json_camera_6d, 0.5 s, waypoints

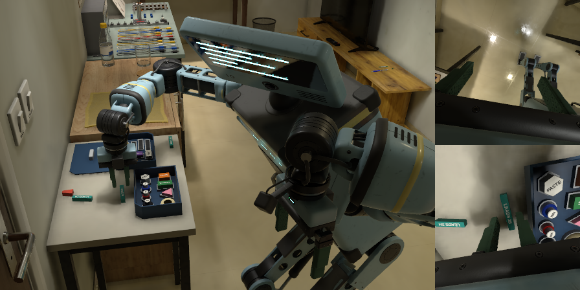R -298 114 1379, 0 86 52, 97 -12 20, 29. L 139 174 769, 0 86 52, -37 -48 80, 110. Base. Camera 1641, 0 -86 -52
{"right": {"position": [-0.298, 0.114, 1.379], "rotation": [-0.231, -0.505, 0.831, 0.973, -0.116, 0.200], "gripper": 0.029}, "left": {"position": [0.139, 0.174, 0.769], "rotation": [-0.930, 0.188, -0.316, -0.368, -0.482, 0.795], "gripper": 0.110}, "base": [0.000, 0.000, 0.000]}

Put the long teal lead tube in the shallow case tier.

{"right": {"position": [-0.297, 0.142, 1.395], "rotation": [-0.232, -0.501, 0.834, 0.973, -0.116, 0.202], "gripper": 0.029}, "left": {"position": [0.139, 0.174, 0.769], "rotation": [-0.930, 0.188, -0.316, -0.368, -0.482, 0.795], "gripper": 0.110}, "base": [0.000, 0.000, 0.000]}
